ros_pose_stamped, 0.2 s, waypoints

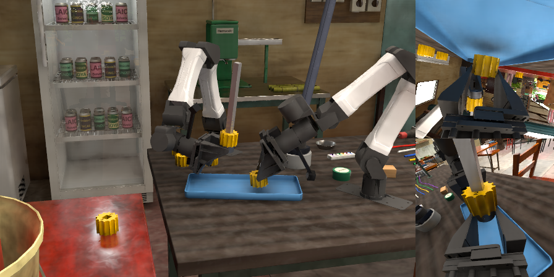R 315 -13 106, -30 93 -22, 95 29 -5, 37. L 259 60 31, 52 -64 -57, 76 65 -2, 48. Camera 1231 821 509, -68 -68 -29, -71 71 0
right_pose: {position: {x: 0.3147, y: -0.0130, z: 0.1057}, orientation: {x: -0.477, y: -0.618, z: -0.354, w: 0.515}}
right_gripper: {position: 0.0375}
left_pose: {position: {x: 0.2586, y: 0.0598, z: 0.0311}, orientation: {x: 0.369, y: 0.805, z: -0.203, w: 0.418}}
left_gripper: {position: 0.0480}

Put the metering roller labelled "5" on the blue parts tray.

right_pose: {position: {x: 0.3146, y: -0.0130, z: 0.1057}, orientation: {x: -0.477, y: -0.618, z: -0.354, w: 0.514}}
right_gripper: {position: 0.0272}
left_pose: {position: {x: 0.2580, y: 0.0601, z: 0.0210}, orientation: {x: 0.367, y: 0.804, z: -0.205, w: 0.421}}
left_gripper: {position: 0.0456}
